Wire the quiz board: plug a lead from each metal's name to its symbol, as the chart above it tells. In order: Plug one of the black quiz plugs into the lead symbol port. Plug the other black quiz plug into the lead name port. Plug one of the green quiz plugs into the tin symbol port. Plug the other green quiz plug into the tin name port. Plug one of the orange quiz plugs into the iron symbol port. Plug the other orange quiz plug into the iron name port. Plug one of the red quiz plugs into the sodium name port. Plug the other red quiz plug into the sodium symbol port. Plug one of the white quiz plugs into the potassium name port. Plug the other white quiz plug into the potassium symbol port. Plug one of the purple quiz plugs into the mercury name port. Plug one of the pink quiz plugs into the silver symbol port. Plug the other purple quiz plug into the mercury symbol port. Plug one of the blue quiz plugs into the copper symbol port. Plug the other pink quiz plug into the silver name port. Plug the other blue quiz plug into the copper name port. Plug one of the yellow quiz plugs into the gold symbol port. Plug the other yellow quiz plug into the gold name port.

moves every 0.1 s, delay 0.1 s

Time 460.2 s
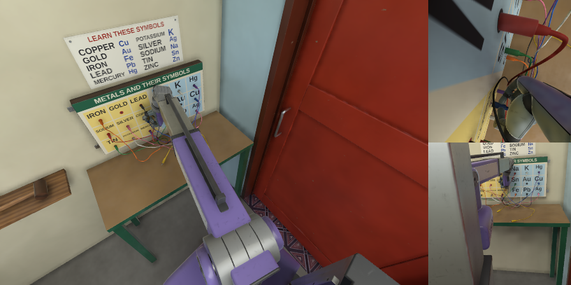C548 R409670440412547494545586523000t514538604i519556602m507532570r492529564l483530557e451623410

hold
hold
hold
R499499500
R501499498t507520487l500501500
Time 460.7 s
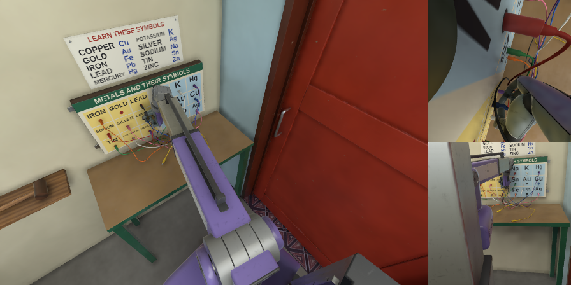C548 R409670440412547494545586523000t514538604i519556602m507532570r492529564l483530557e451623410

R501500498t506514490i503487491m500500503r500500502l500500502
Rt503503497i500499499m500501506r499500503l500500505
Rt503495501i499508502m499503513r499501510l500501509
Rt503492501i499509502m499502509r499501507l500501507
Rt502491502i498509502
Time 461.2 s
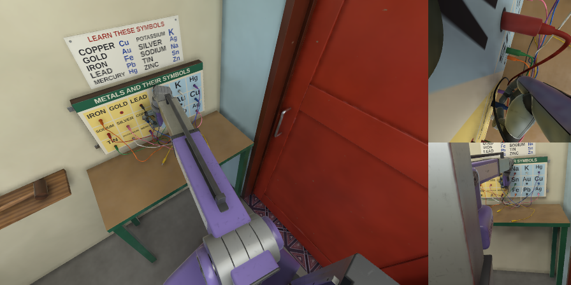C548 R407669435412548494545586523000t517534605i519562604m507534581r491530572l482531564e449621405

Rt502493500i499504501m500501503r500501503l500501502
Ri500501501m500501503r500501503l500501502
R502498500t501496498i500501500r500501503l500501502
R508495501i500501500m500501503r500501503l500501505
R514492501m500501503l500500504
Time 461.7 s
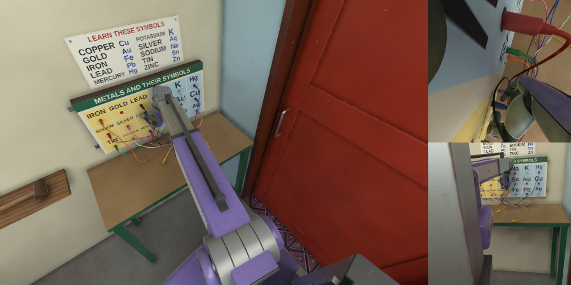C548 R407668435412548494545586523011t518525604i518567605m506535584r491531577l482532567e450621405

R518493493t500501500
R517496484
R512498485t499503500
hold
R501499499
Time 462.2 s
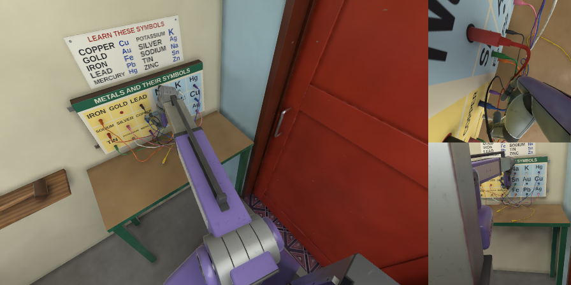C548 R414667431412547494545586523009t518527604i518567605m506536587r491532578l482532570e455620401

hold
hold
R501499499
R503499496
R507499491
R513500483
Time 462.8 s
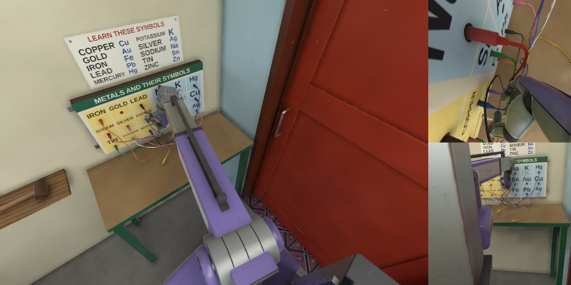C548 R414667430412548494545586523009t518528604i518567605m506536587r491532578l482532570e456620400

R519501475
R523502469502497500500
R527504465505491501500
R526506466507485501500
R522507472508482501500
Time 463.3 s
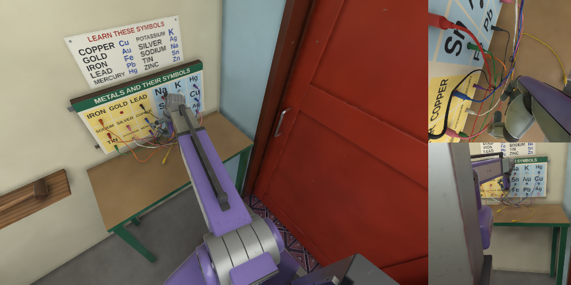C548 R425668415413547488542585532009t517528604i518567605m506536587r491532578l482532570e467622385

R517507479508481501500
R514507483508481501500
R513508485508481501500
R512508486509481501500
R511509487509481501500
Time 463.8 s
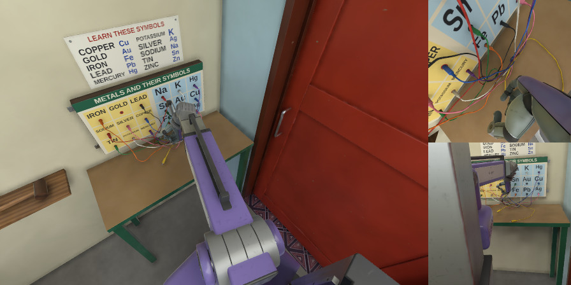C548 R432672406419549468526579555009t517528604i518567605m506536587r491532578l482532570e475626380

R510509488509481501500
R510510490509481501500
R509510491509481501500
R508510492509482502500
R507510493509482502500
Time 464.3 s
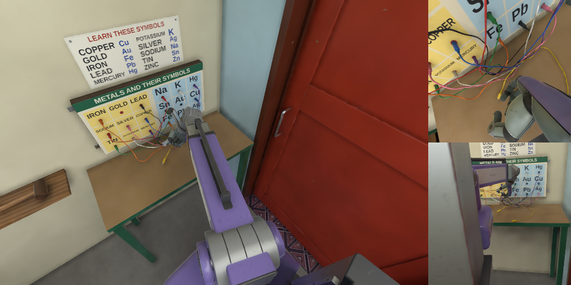C548 R436677401431554452505570571009t517528604i518567605m506536587r491532578l482532570e479631379

R506511494510482502500
R505511495510482502500
R505511496510482502500
R504511497510482502500
R503511498510482502500
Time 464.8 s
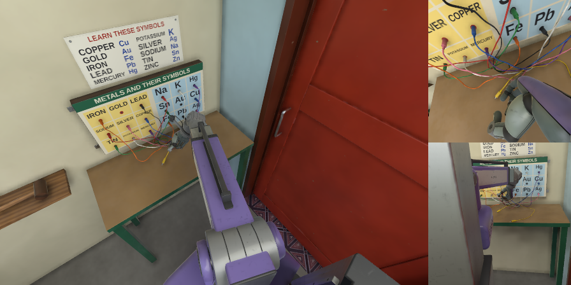C548 R439683398445561443480557580009t517528604i518567605m506536587r491532578l482532570e482636380

R503511498510482503500
R502511499511483503500
R502511500511483503500
R501510501511483503500
R501510502511483503500
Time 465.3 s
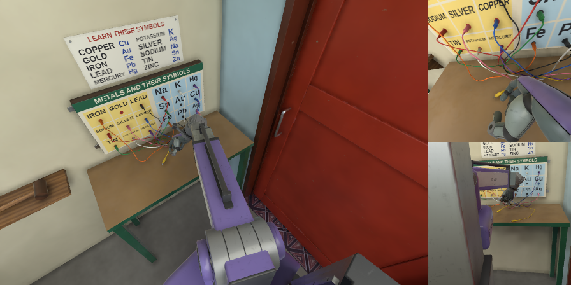C548 R441689398460569440454541579009t517528604i518567605m506536587r491532578l482532570e483641382

R499510502511483503500
R499511503512483503500
R498510504512484503500
R498510505512484504500
R497509505512484504500
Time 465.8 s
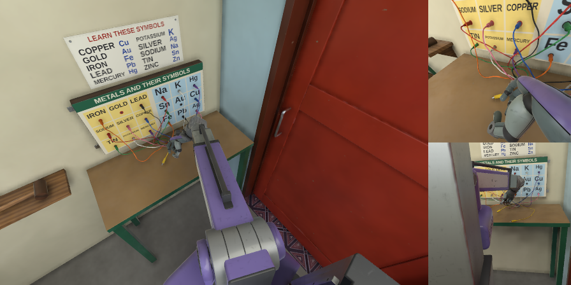C548 R440695400472579445431523569009t517528604i518567605m506536587r491532578l482532570e482646386

R497509505512484504500
R496509506513484504500
R495510508513484504500
R492511511512485503500
R490512515510487503500
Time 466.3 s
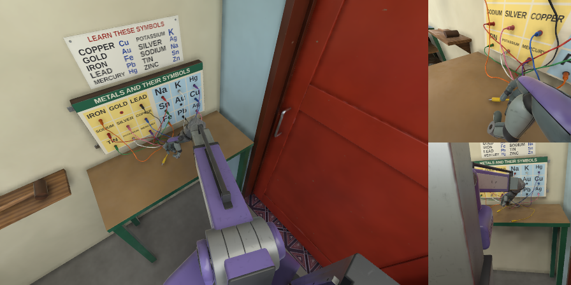C548 R438700404480588456414506551009t517528604i518567605m506536587r491532578l482532570e480650391

R488512517507490502500
R488510517503494501500
R490507513
hold
hold
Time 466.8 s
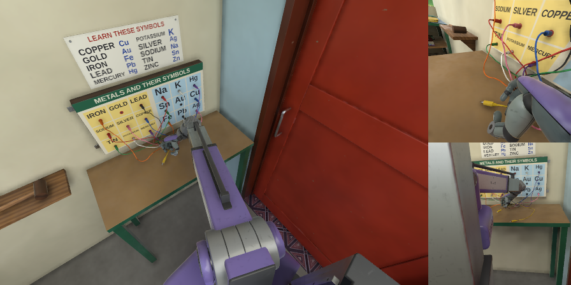C548 R433705411483590459409502542009t517528604i518567605m506536587r491532578l482532570e475654399

hold
hold
R495501497506499497500i500499500
R489503494511497493500
R484504491514497490500t500504499i500495498m500500498r500499497l501500499
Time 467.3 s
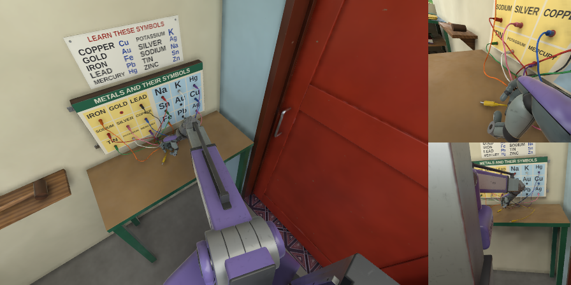C548 R432706410487593465409503541008t517528604i518567605m506536587r491532578l482532570e472653396

R485505492514497490500t500501500i500499500m500501500r500499500l501500501
R490508495510498493500
R496512498t500499501i500502501r500500501
R500514499
R501514500r500500499
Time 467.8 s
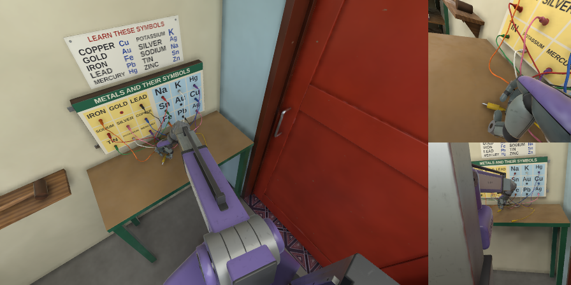C548 R428711408498597477408507539007t517529604i518566605m507537586r491531579l482532571e465654389

R500511500
R500508500
hold
hold
hold
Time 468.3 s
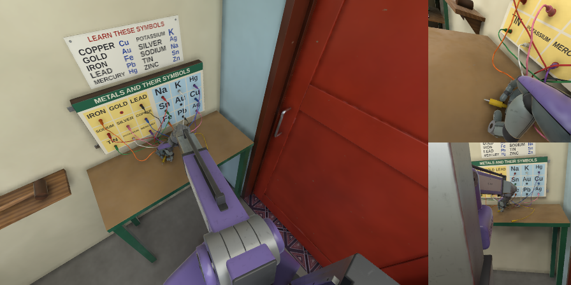C548 R428714408498597477408507539007t517529604i518566605m507537587r491531579l482532571e465657390

Rt500504500i500497500
Rt500505500i500495499
hold
Ri501495499
Ri501495499
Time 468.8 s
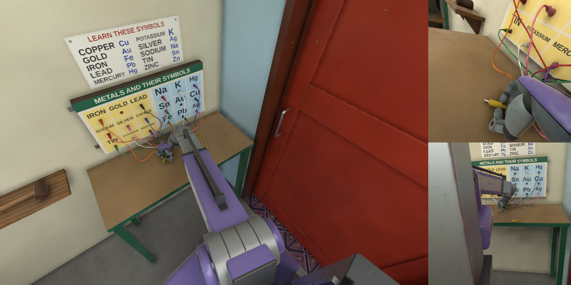C548 R428714408497597478408507539000t517534604i518561604m507537587r491531579l482532571e465657390

Rt500501500
Rt500502500i500495499
Rt500504500i499500500
Rt500502498i500497498m500499499r500500498l500500499
Rt501506496i501494496m500498496r500499496l501500497
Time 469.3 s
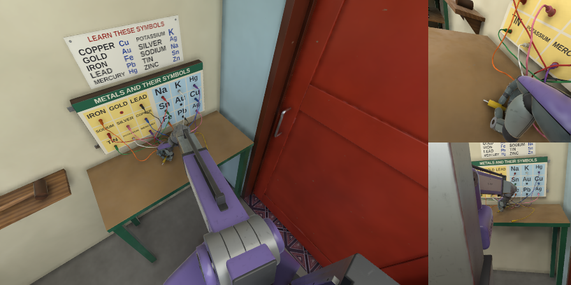C548 R428714408497597478408507539000t517536605i519558604m507537586r491531579l482532570e465657390

Rt501508495i502491495l502499496
Rm500498496r500499496l502499496
Rt501508496i502492496m500498496r500499496l502499496
Rt501509495m500498496r500499496l501499496
Ri501492495m500499496r500499496l501499496
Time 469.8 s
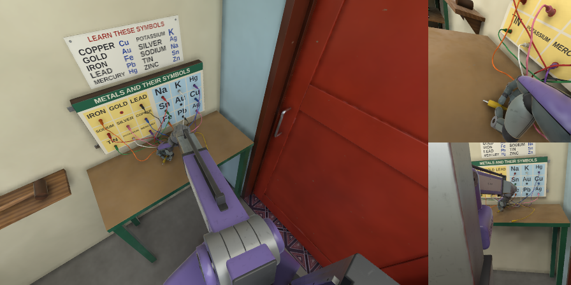C548 R428714408497597478408507539000t517536605i521556603m507533580r492530573l484530564e465657390

Rt501510494i500491495m500499496r500499496l501499496
Rm500499496r500499496
Rm500499496
Rt501506497i500495496m500500501r499500500l500501501
R501500499t500499498i498502499m500502507r499502504l499502506
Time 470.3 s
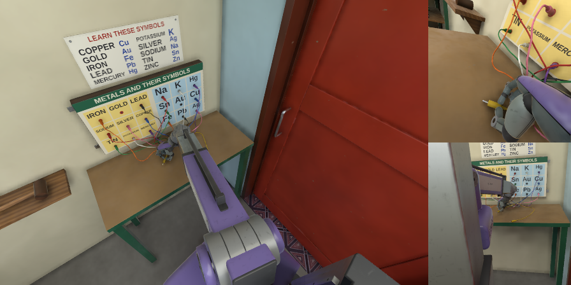C548 R428714408497597478408507539000t517537605i521556603m507532575r492529570l484530560e465657390

R500502498t500494499i498508501m500503510r500502506l499501506
R500503498t500493500i498510502m500503509r500502506l499502509
R499504497t501493501i498509502m500503506r500501503
R500503497t500498500i498504501r500501503
R500502498i499500500
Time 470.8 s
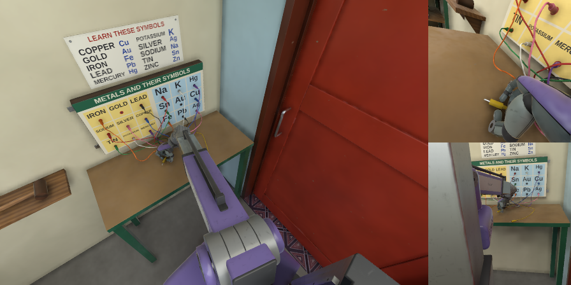C548 R428716407497597477408507539007t518529604i518566605m507536587r491531577l482532569e465658389

Ri500499500l500501502
Rt500502500
Rt500505500i500496500
hold
Ri501495499
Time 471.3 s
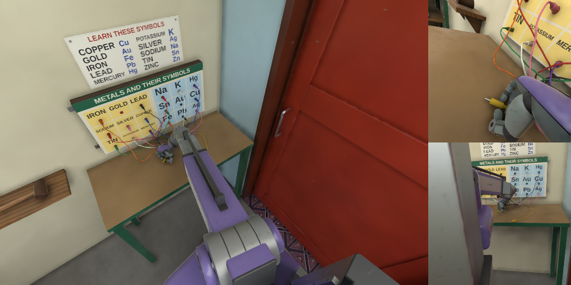C548 R428716407497597478408507539001t517533604i518563605m507537587r492532579l482532571e465659389

Ri501495499
Rt500501500i501495499
Rt500502500i500495499
Rt500500499i500498499m500500499r500499499
Rt501505497i501494497m500498496r500499496l501499498
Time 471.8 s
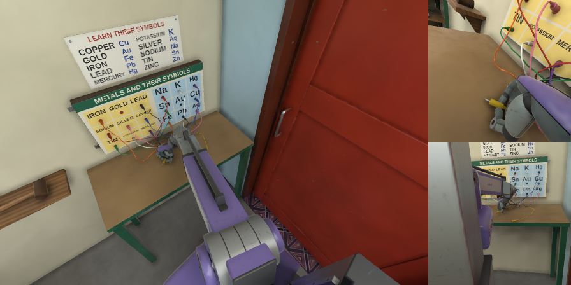C548 R428716407497597478408507539000t517535605i519558604m507537587r492532579l482532571e465659389

Rt501509495i502491494l501499496
Rt501510495m500498496r500499496l502499496
Ri502491495m500498496r500499496l502499496
Rm500498496r500499496l502500496
Rm500499496r500499496l501499496
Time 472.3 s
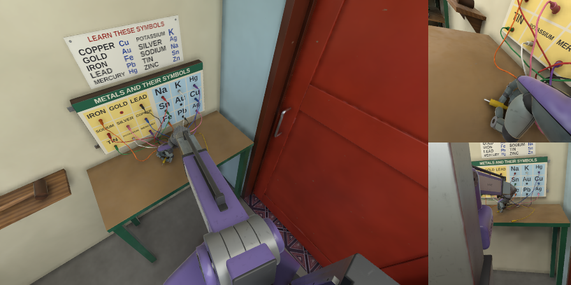C548 R428716407497597478408507539000t517536604i520557604m507534581r492530574l484531565e465659389

Rt501509495m500499496r500499496l501499496
Ri501490494m500499496r500499496l500499496
R500498499m500499496r500499496
R500495498m500499496r500499496
R499492495m500499496r500499496l500501498
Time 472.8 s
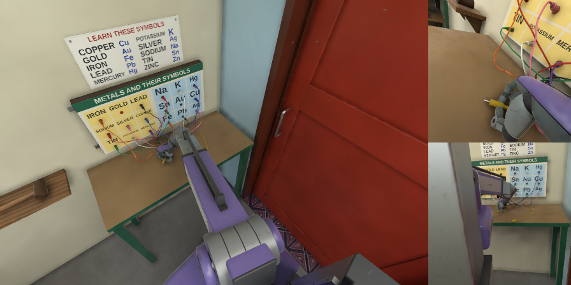C548 R428716407497597478408507539000t517537604i520558604m507532575r492529568l483530559e464658388

R498489492
R496488486m500500497r500500496
R494486479
R493485473
R492484469
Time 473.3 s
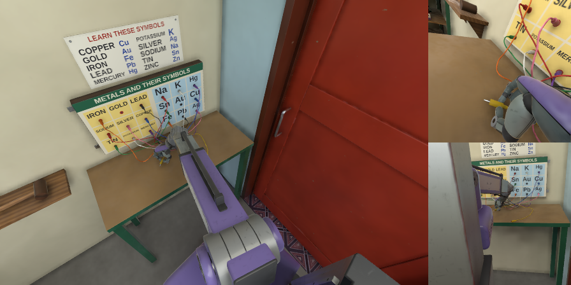C548 R425710400498597478408507539000t517537604i520558604m507532571r492528565l483531557e463653381

R495484473
R500485483499500500500
R506484494499503500500
R509483500498508499500
R511483503498511499500
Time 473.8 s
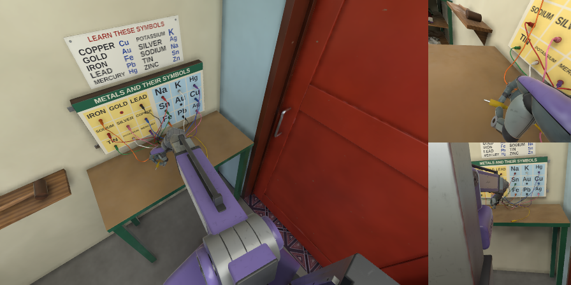C548 R425702392497597477410507543000t517537604i520558604m507532571r492528565l483531557e464646373

R510485505498513499500
R508489505498514500500
R507491505498514500500
R507492506498514499500
R507492506498513499500
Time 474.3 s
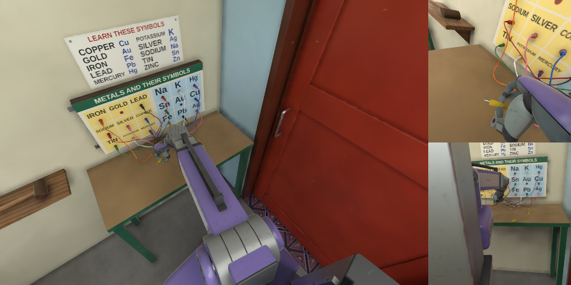C548 R429697395492596474422510562000t517537604i520558604m507532571r492528565l483531557e467642371

R508492506498513499500
R508492506498513500500
R508492507498513500500
R508492508498513500500
R508493508498513500500
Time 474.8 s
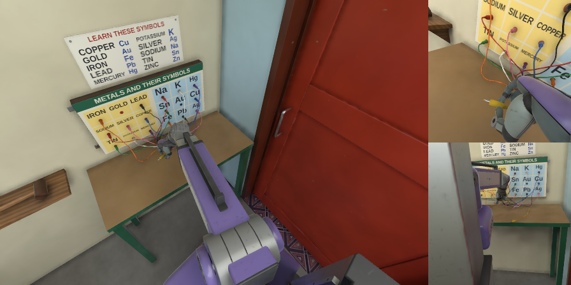C548 R432693398487595473437513577000t517537604i520558604m507532571r492528565l483531557e469638369

R509493508498514500500
R509493508498514500500
R509492508498514500500
R509493508498513500500
R510493508498513500500
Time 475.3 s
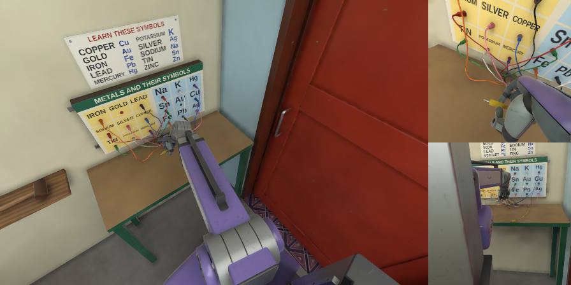C548 R436690402481594473456516589000t517537604i520558604m507532571r492528565l483531557e471636369

R510493509498513501500
R510492509498513501500
R510493509498513500500
R510493509498513500500
R510493509498513501500
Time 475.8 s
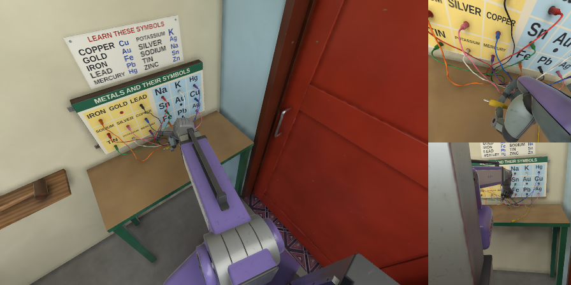C548 R441687406474593475477519595000t517537604i520558604m507532571r492528565l483531557e473633370

R511493509498514501500
R511493509499514501500
R511493509499514501500
R511493509499513501500
R511494510498513501500
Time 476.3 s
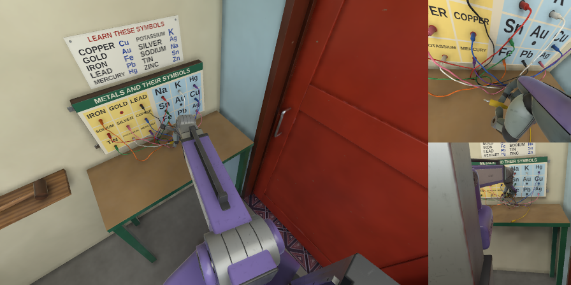C548 R446683411467592479498522598000t517537604i520558604m507532571r492528565l483531557e475630371

R510494510498513501500
R511493510498514501500
R511493509499514501500
R511493509499514502500
R511494509499514502500
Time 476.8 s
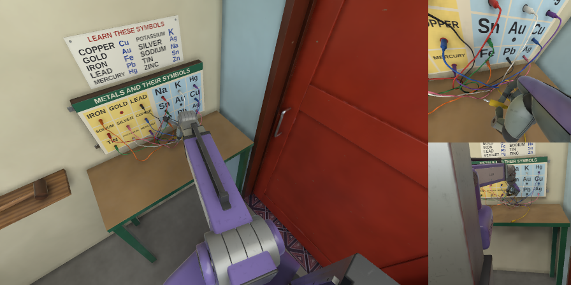C548 R450681416460590485520525595000t517537604i520558604m507532571r492528565l483531557e476628372

R510494509499514502500
R510495509499513501500
R510494510499513501500
R510494510499514502500
R510494510499514502500
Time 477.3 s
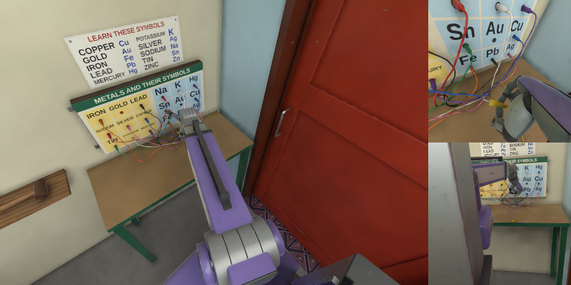C548 R455678421455589493540527587000t517537604i520558604m507532571r492528565l483531557e477626374

R508495508499511501500
hold
R501499501500502500500
hold
hold
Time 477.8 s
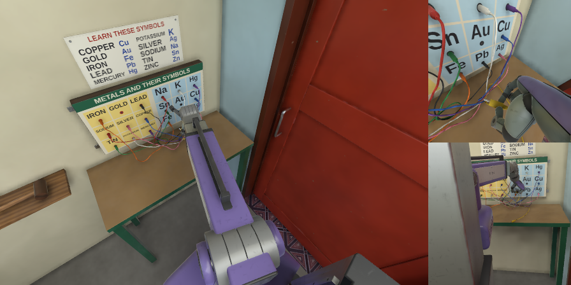C548 R457677423453588497548529583000t517537604i520558604m507532571r492528565l483531557e477625376

R504498503500505501500
R507496507500510502500
R509494510500513502500
R508494510500514502500
R507495510500514502500
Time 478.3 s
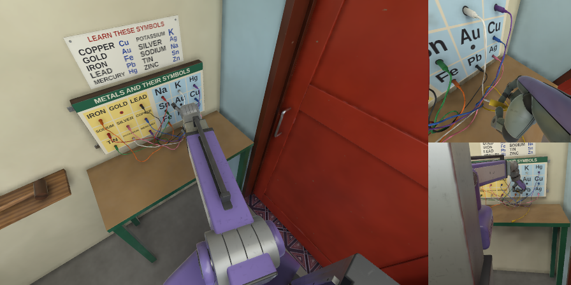C548 R460675427451587504559530575000t517537604i520558604m507532571r492528565l483531557e477624377

R507495510499514502500
R506495511499513502500
R506495512500513502500
R506495515500514501500
R505494518500513501500
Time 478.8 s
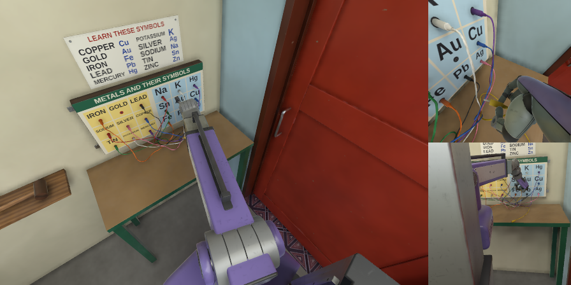C548 R463673433450585514574533559000t517537604i520558604m507532571r492528565l483531557e476622382

R503493524500511501500
R501493528501508501500
R497494531
R493495532
R489496532
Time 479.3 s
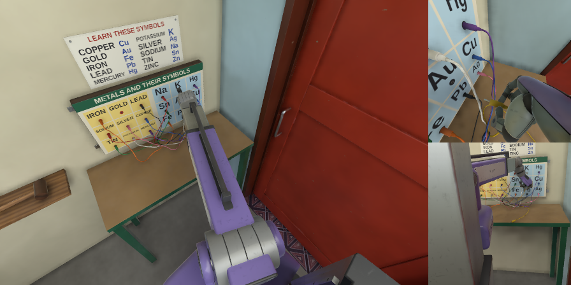C548 R462670447451585520580534550000t517537604i520558604m507532571r492528565l483531557e473620395

R486497530
R485498526
R487498521
R490498515
R493499511
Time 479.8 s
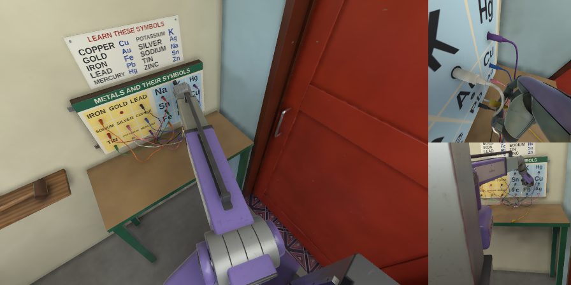C548 R456670459451585520580534550000t517537604i520558604m507532571r492528565l483531557e467620407

R496499506
R499499502500500501500
hold
hold
hold
